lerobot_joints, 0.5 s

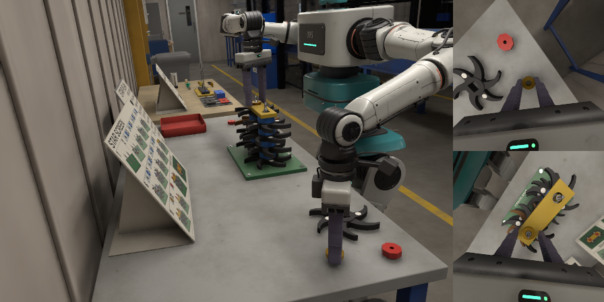R joints 101 18 -87 112 -78 91 -25, 341 -16 998, 0 0 -100, 87 50 0, 54. L joints 70 87 -89 79 -87 72 -38, 362 611 822, 0 0 -100, 50 87 0, 34. Torso joints 361. Base. Camera 657 1160 1272, -16 -92 -35, -98 20 -8
{"right_j1.pos": 101.3, "right_j2.pos": 17.8, "right_j3.pos": -87.5, "right_j4.pos": 111.9, "right_j5.pos": -77.7, "right_j6.pos": 91.4, "right_j7.pos": -25.2, "right_grip.pos": 43, "left_j1.pos": 70.3, "left_j2.pos": 87.2, "left_j3.pos": -88.7, "left_j4.pos": 79.1, "left_j5.pos": -87.4, "left_j6.pos": 71.9, "left_j7.pos": -38.4, "left_grip.pos": 26, "t1.pos": 360.8, "forward.pos": 0.0, "left.pos": 0.0, "turn_left.pos": 0.0}

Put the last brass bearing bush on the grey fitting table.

{"right_j1.pos": 101.5, "right_j2.pos": 17.8, "right_j3.pos": -87.3, "right_j4.pos": 111.9, "right_j5.pos": -77.5, "right_j6.pos": 91.6, "right_j7.pos": -25.2, "right_grip.pos": 0, "left_j1.pos": 70.4, "left_j2.pos": 87.2, "left_j3.pos": -88.6, "left_j4.pos": 79.1, "left_j5.pos": -87.4, "left_j6.pos": 72.1, "left_j7.pos": -38.4, "left_grip.pos": 42, "t1.pos": 360.8, "forward.pos": -0.1, "left.pos": 0.0, "turn_left.pos": 0.0}
